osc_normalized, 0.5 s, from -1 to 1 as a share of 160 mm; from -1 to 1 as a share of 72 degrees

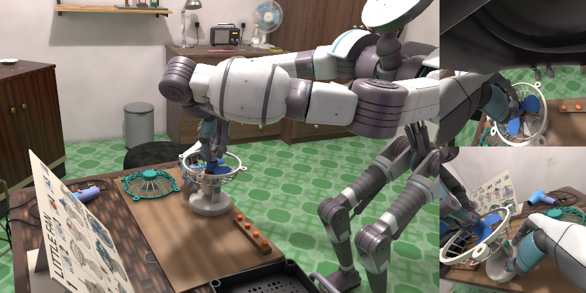R 803 -44 772, 3 84 -54, 100 -4 0, 27, tips 23 25 154, 23 90 155, 9 55 87. L 805 4 901, 0 0 -100, 90 44 0, 17, tips 23 -39 153, 34 -77 155, 9 -76 154. Base. Camera 1246 836 1338, -45 -80 -40, -88 47 5

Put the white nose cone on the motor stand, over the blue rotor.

[0.000, 0.001, -0.003, 0.000, 0.000, 0.000, 0.57, 0.001, -0.006, 0.001, 0.000, 0.000, 0.000, 0.000, -0.001, 0.006, 0.006, -0.006, -0.002, -0.006, 0.003, -0.234, 0.96, -0.008, 0.000, 0.000, 0.000, 0.000, 0.000, 0.000, 0.000, 0.000, 0.000, 0.000, 0.000]
